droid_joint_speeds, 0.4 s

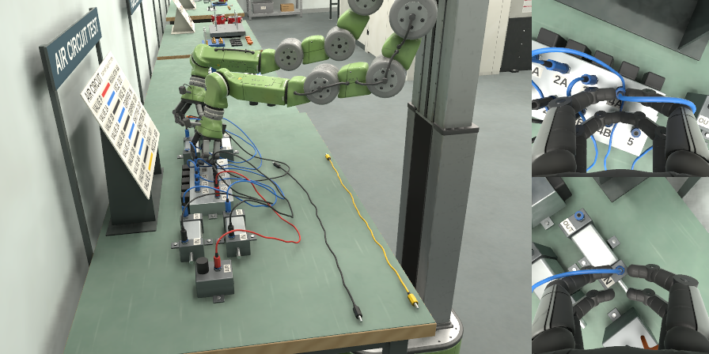R joints 16 27 39 29 55 -101 50, 683 -269 78, 28 34 -90, 81 -58 4, 16, tips 18 -16 131, 18 16 131, -18 16 131, -18 -16 130. L joints -24 19 48 27 15 -96 164, 646 6 60, 31 12 -94, 35 -94 0, 7, tips 18 11 130, 18 -12 130, -18 -5 131, -18 5 131. Torso joints 766. Base. Camera 611 1466 709, -10 -89 -44, -99 13 -4

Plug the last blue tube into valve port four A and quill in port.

[0.00, 0.00, 0.00, 0.00, 0.00, 0.00, 0.00, 0.87, 0.000, 0.000, 0.000, 0.000, 0.000, 0.000, 0.000, 0.000, 0.000, 0.000, 0.000, 0.000, 0.00, 0.00, 0.02, 0.00, 0.01, -0.02, 0.01, 1.00, 0.000, 0.035, 0.026, 0.000, -0.051, 0.040, 0.000, -0.062, 0.049, 0.000, 0.065, 0.045, 0.000, 0.000, 0.000, 0.000]
